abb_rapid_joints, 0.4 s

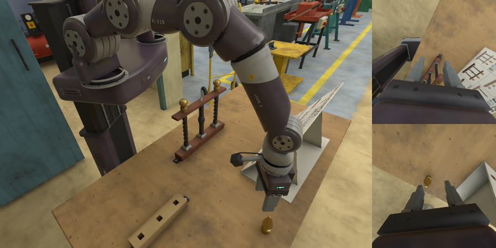R joints 13 66 15 68 0 32 -26, 528 -300 130, 0 0 -100, -23 97 0, 52. L joints 19 12 21 125 1 22 -121, 330 282 314, 0 -1 -100, 98 -18 0, 48. Torso joints 884. Base. Camera 418 -660 629, -21 77 -60, 97 23 -5
T_ROB_R: MoveAbsJ [13.4,65.6,14.6,67.9,-0.2,31.8,-26.4], vmax, fine, tool0;
T_ROB_R: g_MoveTo 52.4;
T_ROB_L: MoveAbsJ [19.4,12.4,20.9,124.7,1.0,21.9,-120.7], vmax, fine, tool0;
T_ROB_L: g_MoveTo 48.3;
Set_torso [884.2];
Set_base [0.0,0.0,0.0];

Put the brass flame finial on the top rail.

T_ROB_R: MoveAbsJ [15.3,75.2,10.5,57.2,0.0,36.4,-45.4], vmax, fine, tool0;
T_ROB_L: MoveAbsJ [19.5,12.4,20.9,124.7,0.9,21.9,-120.7], vmax, fine, tool0;
Set_base [0.1,-0.1,0.0];
